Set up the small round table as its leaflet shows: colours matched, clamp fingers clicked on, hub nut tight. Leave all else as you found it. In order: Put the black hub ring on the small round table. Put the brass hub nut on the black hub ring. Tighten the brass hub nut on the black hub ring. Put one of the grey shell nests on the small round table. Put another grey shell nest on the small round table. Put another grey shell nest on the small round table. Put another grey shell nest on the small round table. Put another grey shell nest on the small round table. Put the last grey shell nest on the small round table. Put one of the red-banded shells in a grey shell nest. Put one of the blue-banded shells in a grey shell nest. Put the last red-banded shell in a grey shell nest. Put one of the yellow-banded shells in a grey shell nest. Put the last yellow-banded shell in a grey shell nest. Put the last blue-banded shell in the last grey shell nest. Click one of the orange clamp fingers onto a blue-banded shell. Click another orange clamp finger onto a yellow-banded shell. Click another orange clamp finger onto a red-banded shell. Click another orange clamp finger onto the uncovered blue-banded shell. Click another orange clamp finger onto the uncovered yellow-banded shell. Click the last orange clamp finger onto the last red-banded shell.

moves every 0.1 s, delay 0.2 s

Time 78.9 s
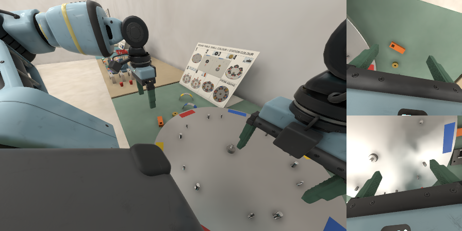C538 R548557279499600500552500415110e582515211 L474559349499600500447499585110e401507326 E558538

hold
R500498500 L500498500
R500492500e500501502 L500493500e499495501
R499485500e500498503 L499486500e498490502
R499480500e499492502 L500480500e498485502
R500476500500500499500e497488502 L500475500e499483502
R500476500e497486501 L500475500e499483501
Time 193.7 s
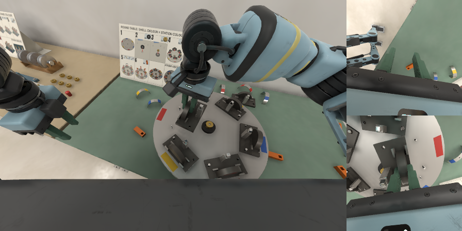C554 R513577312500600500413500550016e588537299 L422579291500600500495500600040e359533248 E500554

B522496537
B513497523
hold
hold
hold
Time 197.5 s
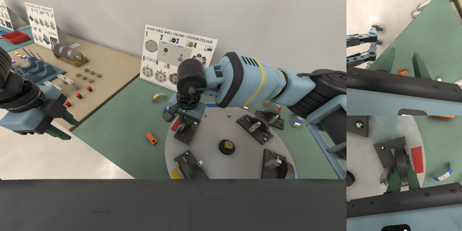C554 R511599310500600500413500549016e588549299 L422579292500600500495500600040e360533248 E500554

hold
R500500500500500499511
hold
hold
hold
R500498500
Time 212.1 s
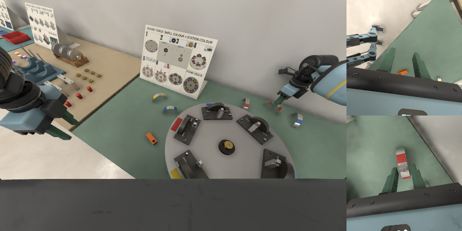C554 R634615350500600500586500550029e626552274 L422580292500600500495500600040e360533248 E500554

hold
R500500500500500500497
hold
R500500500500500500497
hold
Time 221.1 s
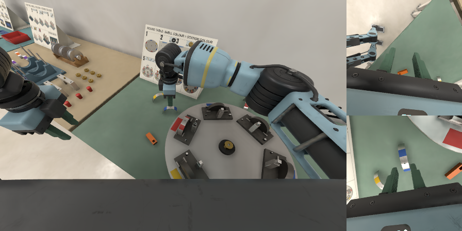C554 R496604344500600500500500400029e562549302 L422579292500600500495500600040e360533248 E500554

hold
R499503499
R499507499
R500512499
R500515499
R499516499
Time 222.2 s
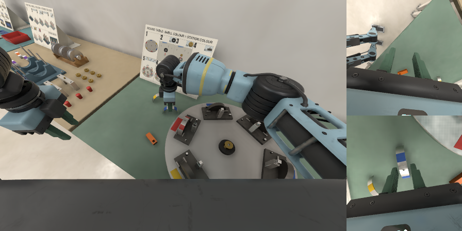C554 R496614343500600500500500400029e561554302 L422579292500600500495500600040e360533248 E500554

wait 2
R500500500500500500497
hold
R500500500500500500497
R500500500500500500497
hold
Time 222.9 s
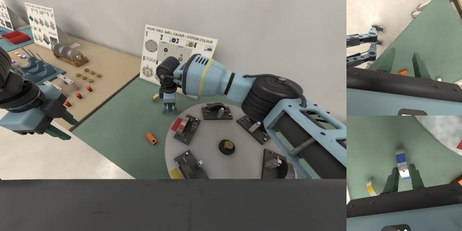C554 R496614343500600500500500400025e561554302 L422579292500600500495500600040e360533248 E500554

R500500500500500500497
hold
R500500500500500500497
hold
R500500500500500500497
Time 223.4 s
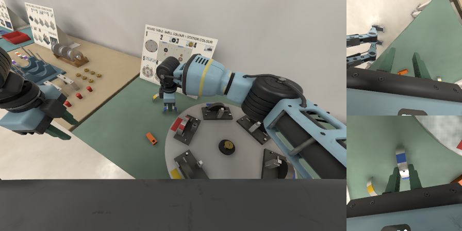C554 R496614343500600500500500400019e561554302 L422579292500600500495500600040e360533248 E500554

R500497500
R500491500
R503481499
R507470499
R513462498
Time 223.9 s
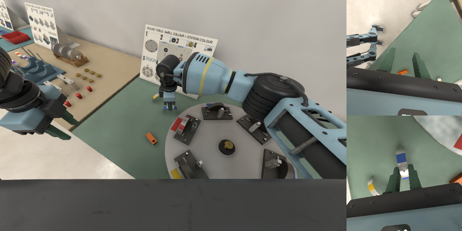C554 R496610343500600500500500400019e562552302 L422579292500600500495500600040e360533248 E500554

R519457496
R526458494
R533463493
R540469492
R545474491499500500500
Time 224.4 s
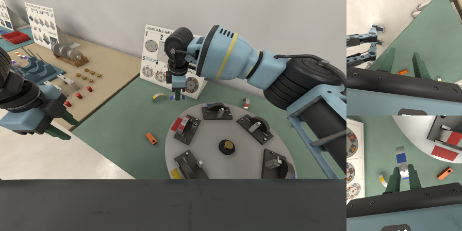C554 R508589341500600501501501400019e576541302 L422579292500600500495500600040e360533248 E500554

R548480489
R549486489
R550493489
R549500490e543499479
R542508491
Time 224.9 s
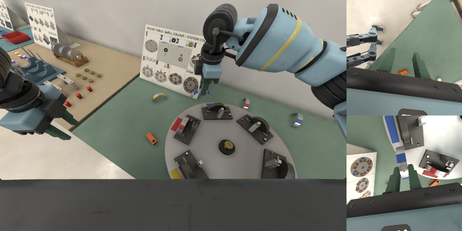C554 R534579335500600501501501400019e599538295 L422579292500600500495500600040e360533248 E500554

R531515493
R519519496
R509516499
R502511500
hold
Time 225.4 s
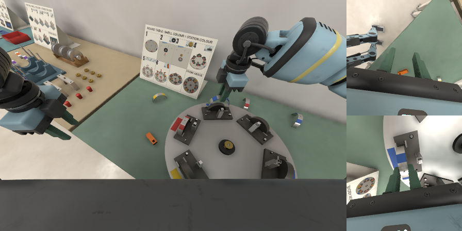C554 R549586332500600500501500400019e612541287 L422579292500600500495500600040e359533248 E500554

hold
hold
R500501500
R500503500
R499505500499499499500
R499505500
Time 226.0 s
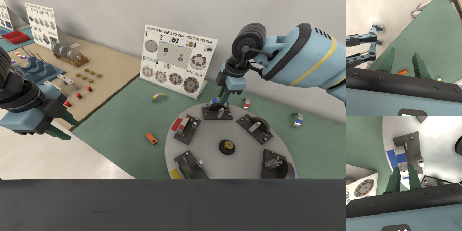C554 R549588332500600500501500400019e612542287 L422579292500600500495500600040e360533248 E500554

R499505500
R500506500
R500506500
R500505500
R499505500
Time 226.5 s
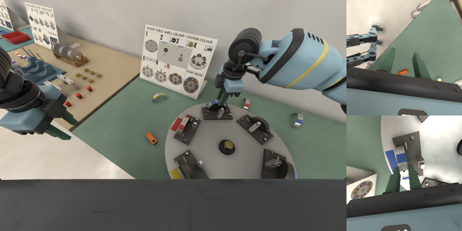C554 R549591332501600499501499400019e611543288 L422579292500600500495500600040e360533248 E500554

R500505500
R500505500
R500505500
R500505500
hold
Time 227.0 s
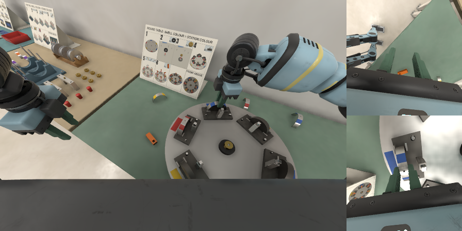C554 R549594332501600499501499400019e611545288 L422579292500600500495500600040e360533248 E500554

hold
R500500500500500500510
hold
hold
hold
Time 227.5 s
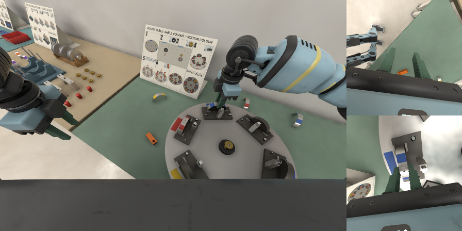C554 R549594332500600499501499400029e611545288 L422579292500600500495500600040e360533248 E500554

R500499500
R500495500
R500489500
R503482501500498500500
R508478504500494500500
R519482509500487500500
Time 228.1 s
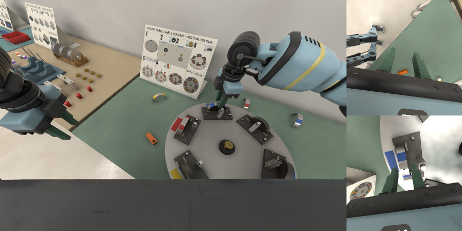C554 R549590332501600499503499400029e611543288 L422579292500600500495500600040e360533248 E500554

R530492513500481500500
R539503517499475500500
R544513520499471500500
R546519521500470500500
R546521520500470500500
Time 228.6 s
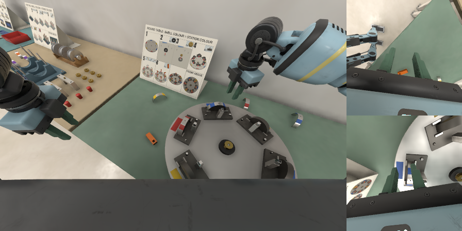C554 R566588340500600499540499408029e617542283 L422579292500600500495500600040e360533248 E500554

R545522519500470500500
R544523520500470500500
R541522519500472500500e502504497
R537519517501475500500e500503500
R528514512501481500500e500502500
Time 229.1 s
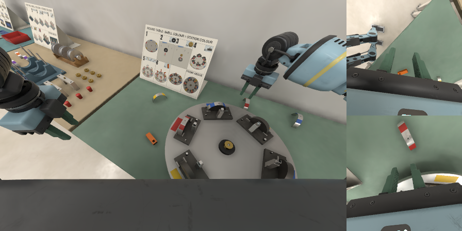C554 R590600351500600499582500443029e620546280 L422579292500600500495500600040e360533248 E500554

R518509507500487499500e499502500
R508504504
hold
hold
hold
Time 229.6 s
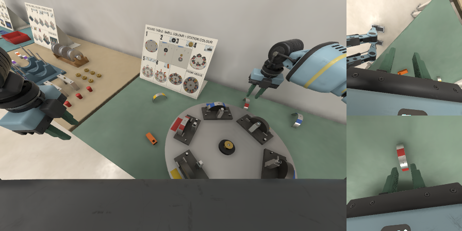C554 R599604355500600499592500461029e620547281 L422579292500600500495500600040e360533248 E500554

R500502500
R500506501501499501500
R500511501
R500515501
R499517500
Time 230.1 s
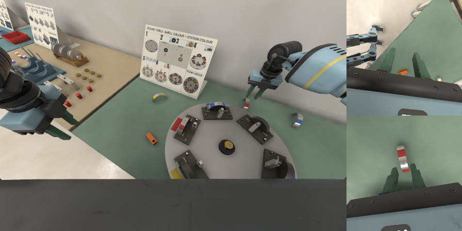C554 R599607355499600500592501462029e620548281 L422579292500600500495500600040e360533248 E500554

R499516500
R500512501
R500508500
hold
hold
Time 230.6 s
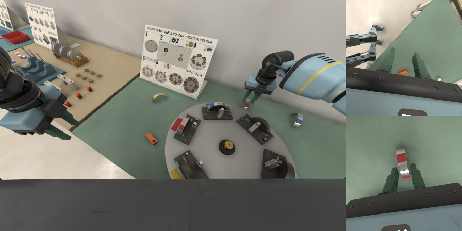C554 R599614356499600500592501462029e619551281 L422579292500600500495500600040e360533248 E500554

hold
R500500501500500500497
hold
R499500500500500500497
hold
R500500500500500500497
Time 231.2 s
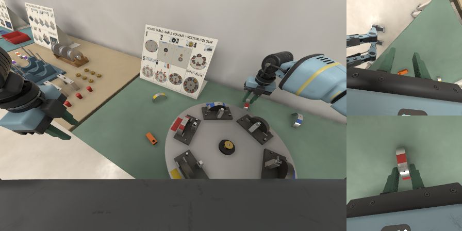C554 R599614356499600500592501462023e619552281 L422579292500600500495500600040e360533248 E500554

hold
R500500500500500500497
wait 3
R500497500500500500497
R499492499
R496482497500501500500
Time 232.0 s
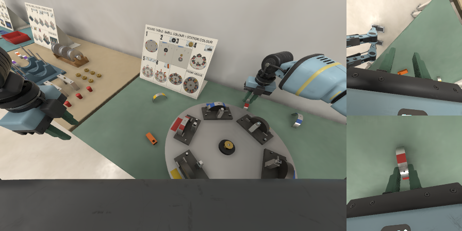C554 R599614356500600500592501462019e619551281 L422579292500600500495500600040e360533248 E500554

R492472494500502500500
R486464490500503500500
R480460486500504500500
R474460482500505500500
R471463478500506500500
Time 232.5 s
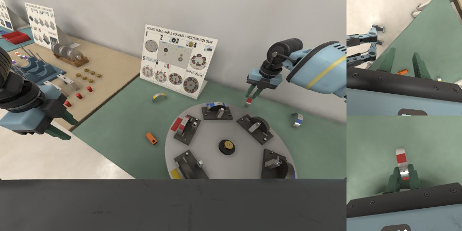C554 R593598351500600501591501458019e622545279 L422579292500600500495500600040e360533248 E500554

R467468475499507500500
R464471474499508501500
R461475473499508501500e497488503
R460478471500508500500
R459483470500508500500
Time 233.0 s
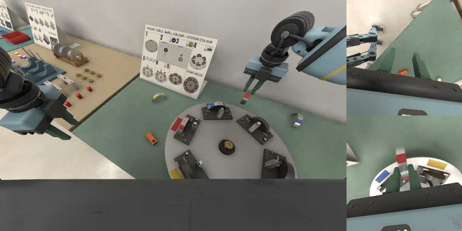C554 R574581338500600501584501446019e623539278 L422579292500600500495500600040e360533248 E500554

R458488469499509501500
R457494469499509501500
R456497469500509500500
R455499468499509500500e483494514
R456500468499509501500
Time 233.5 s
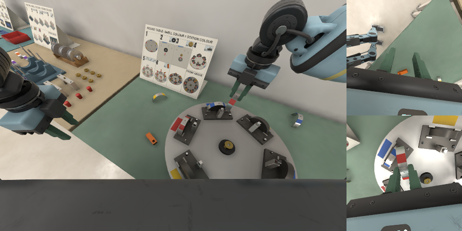C554 R552575321500600501574500433019e617536283 L422579291500600500495500600040e360533248 E500554

R456500468500509501500
R456499468500509500500
R456499469500509500500
R457499469499509501500
R459500469499509501500e464490515
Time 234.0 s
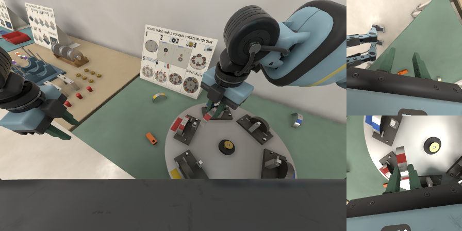C554 R528575303501600501562500421019e603533293 L422580292500600500495500600040e360533248 E500554

R461500471500508500500
R468499476500507500500
R478500484500505501500
R488500492
R495500497
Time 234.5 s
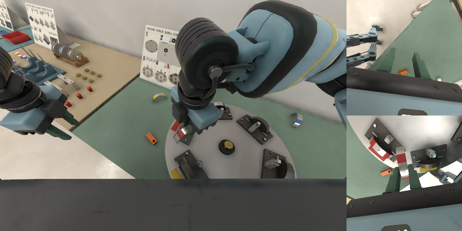C554 R509575289500600500550500414019e586529299 L422580292500600500495500600040e360533248 E500554

hold
hold
B499500499
B497499492
B492498479
B486497465
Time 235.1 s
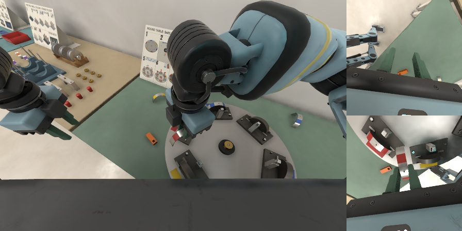C554 R508575288500600500550500413019e585529299 L422580292500600500495500600040e360533249 E500554

B481496452
R501499498 B477495441
B474494433
B472494429
B472494428
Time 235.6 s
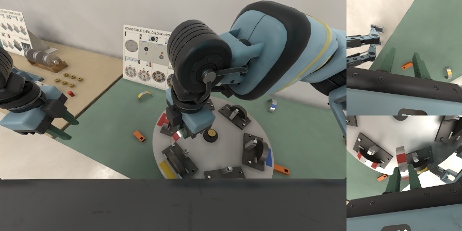C554 R508575288500600500550500413019e587529295 L422580292500600500495500600040e361533250 E500554

B473495430
B475495436
B479496445
B483496455
B488497468
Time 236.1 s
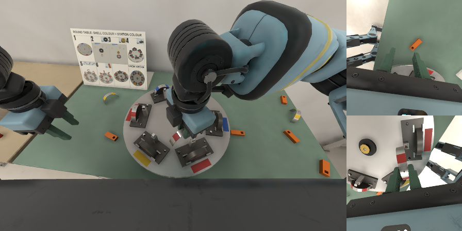C554 R508575288499600500550501413019e586529297 L422580292500600500495500600040e361533250 E500554

B494498483
hold
hold
hold
hold
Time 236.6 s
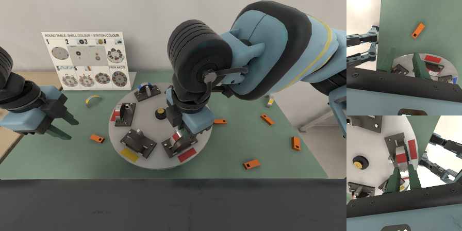C554 R508575288500600500550501413019e584529300 L422580292500600500495500600040e359533248 E500554

hold
R502505500
R504512501
R506518501
R506520501
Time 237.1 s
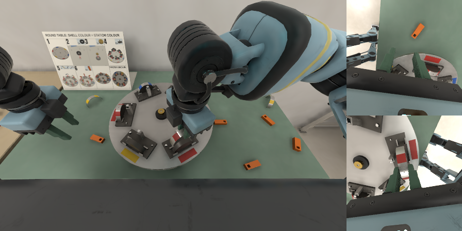C554 R509577289500600500550501413019e585531299 L422580292500600500495500600040e360533248 E500554

R504518501
R501513500
R500507500
hold
hold
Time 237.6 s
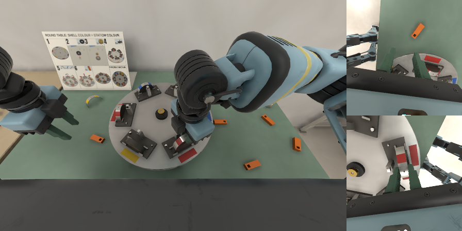C554 R510585289500600500550501413019e587536299 L422580292500600500495500600040e360533248 E500554

hold
hold
hold
R499500501
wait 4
R499503500
R499505499499500499500
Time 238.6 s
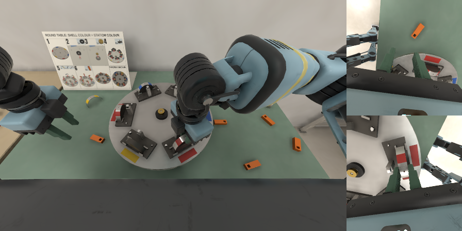C554 R510586289500600500550501413019e587536299 L422580292500600500495500600040e360533248 E500554

R499505500
R498505500
R498505500
R499505500
R499505500
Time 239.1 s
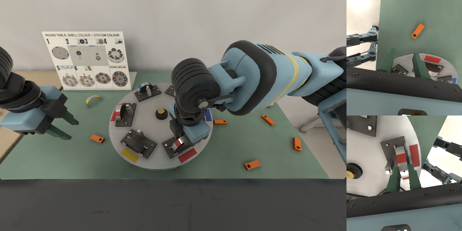C554 R509588289501600499550499413019e586538300 L422580292500600500495500600040e360533248 E500554

R499505500
R499505500
R499505500
R500505500
R500505500
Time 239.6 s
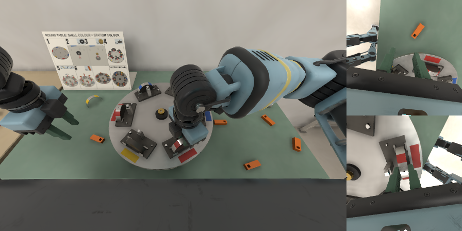C554 R509591289501600499550499413019e585540300 L422580292500600500495500600040e360533248 E500554

R500505500
R500505500
R500505500
R500504500
hold
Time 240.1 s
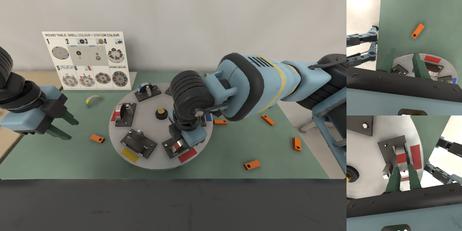C554 R509594289500600499550499413019e585541300 L422580292500600500495500600040e360533248 E500554

hold
R500500500500500499510 L498501503500495500489
L496503507500488500500
R500496500 L494505512500480500500
R501490500 L492506517500472500500
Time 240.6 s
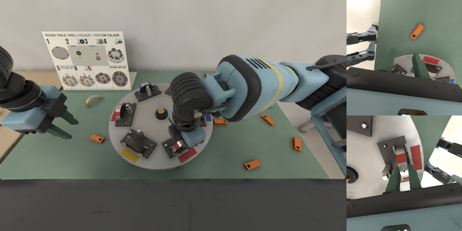C554 R509595289501600499550499413029e585541300 L421580293500600500487500599029e360533248 E500554

R504482500 L490507521500467500500
R510478500500498500500 L489508522501465500500
R521480500500494501500 L489508522501464500500
R533486500499491501500e534492487 L490508521500464500500e503498506
R543491501499489500500 L490508522500464500500
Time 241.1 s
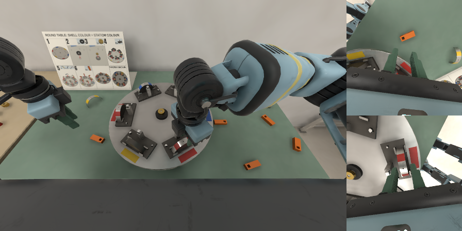C554 R514586289501600500554499416029e590537298 L416584304500600500432500573029e361535251 E500554

R549494501500487500500 L489507522501463500500
R552497500500486500500 L489508522501463500500
R553497500500486500500 L490507522501464500500
R552497501500486500500 L489508522500464500500e505498510
R552497501499486499500 L489508522500464500500
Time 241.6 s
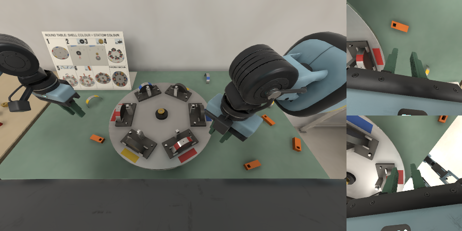C554 R540582289500600500572500431029e617537284 L410589316500600500401500513029e363535256 E500554

R552497501499486499500 L489507522501464500500
R551497500500486500500 L489508522501464500500
R548496500500487500500e529499453 L489508522501464500500
R543497500500488499500e522499459 L490508522500464500500
R532498501500491499500e514500470 L489508522500463500500e508499513
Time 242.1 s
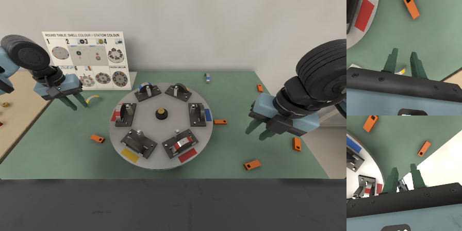C554 R568581290500600500588500452029e637539258 L404593328500600500415500447029e366535262 E500554

R520499501500494500500 L489508522501464500500
R509499501 L489507522501464500500
L489509521500464500500
R500500500 L489507522501464500500
L489508522501464500500e511500514
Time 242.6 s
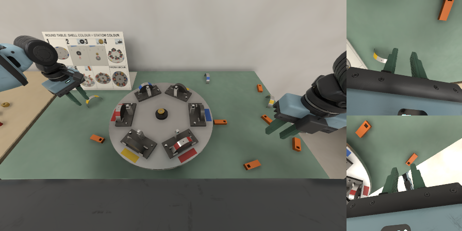C554 R578580290500600500592500461029e642539248 L398597340500600500469500405029e371536269 E500554

L490508522501463500500
L490507522501463500500
L489508522500464500500
L489508522500465500500
L490508521501466500500
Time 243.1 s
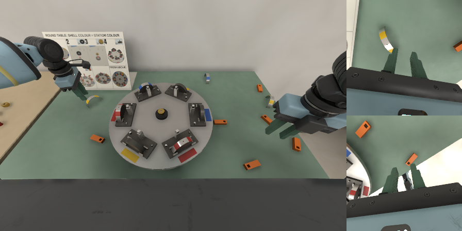C554 R578580290500600500592500460029e642539249 L392602353500600500538500407029e378538278 E500554

L491507518501469501500e516503515
L493504514500477501500e515501512
L496502509500485500500e510501508
L498502504501493500500
R500500500
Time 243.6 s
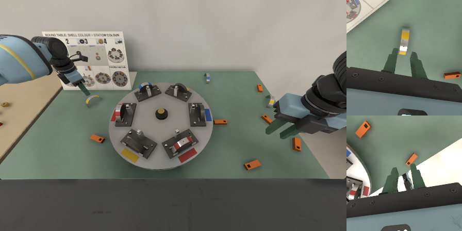C554 R578580290500600500592500460029e642539248 L388605361500600499578499437029e386540285 E500554

hold
L500499500500500500500
hold
L500500500
L500503500
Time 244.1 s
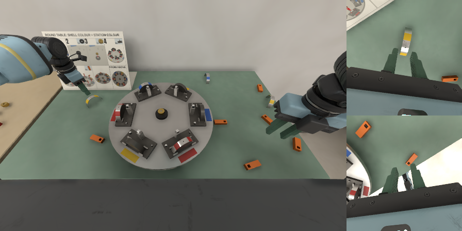C554 R578580290500600500592500460029e642539248 L388605361500600500579500438029e386540285 E500554

L501507500
L501512500500499500500
L501516499
L501517499
L501516499
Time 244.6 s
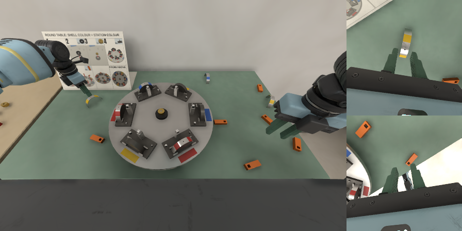C554 R578580290500600500592500460029e642539248 L388609361500600500579500439029e386542285 E500554

L500513500
L500508500
hold
L500501500
hold
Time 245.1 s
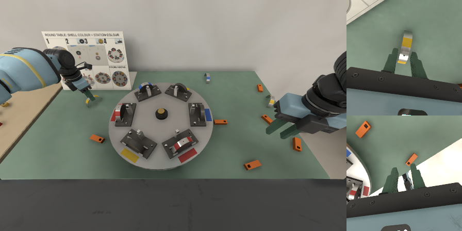C554 R578580290500600500592500460029e642539248 L388615361500600500579500439029e387545285 E500554

hold
L500500500499500500497
hold
L500500500500500500497
hold
L500500500500500500497
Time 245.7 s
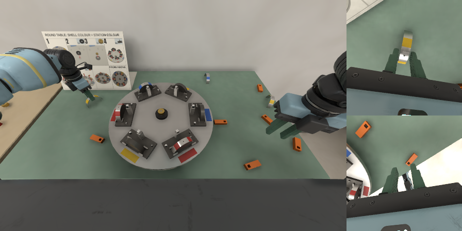C554 R578580290500600500592500460029e642539248 L388615361500600500579500439023e387545286 E500554

hold
L500500500500500500497
hold
L500500500500500500497
hold
L500499500
L501495499
L503490498500501500500
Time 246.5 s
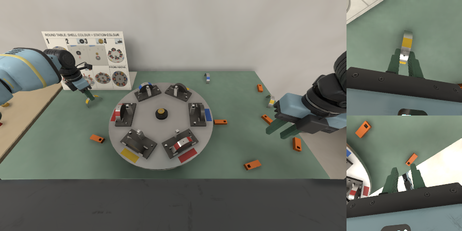C554 R578580290500600500592500460029e642539248 L388615361500600500579500439019e387545286 E500554

L508482493500504500500
L514476487500507500500
L521472479500512500500e482481485
L527472474500515500500
L531472471499517500500
